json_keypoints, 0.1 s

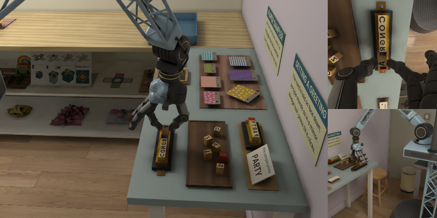R 648 182 80, -8 3 -100, -96 25 8, 18, tips 0 -22 176, 30 105 171, 0 19 178, -30 111 168. Base. Camera 570 -680 731, 7 82 -56, 99 -10 -3
{"arm": {"points": [657.2, 179.0, 200.0, 666.4, 177.6, 78.8, 629.8, 187.2, 81.9], "thumb": [0.0, -21.8, 175.6], "index": [30.3, 104.9, 170.9], "middle": [0.0, 19.4, 178.0], "ring": [-30.3, 111.4, 168.0]}, "base": [0.0, 0.0, 0.000]}

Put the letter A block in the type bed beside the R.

{"arm": {"points": [651.8, 178.3, 197.7, 653.2, 178.9, 77.1, 630.2, 183.4, 79.2], "thumb": [0.0, -17.9, 174.1], "index": [30.3, 104.9, 170.6], "middle": [0.0, 12.3, 176.2], "ring": [-30.3, 113.5, 166.9]}, "base": [0.2, 0.0, 0.000]}
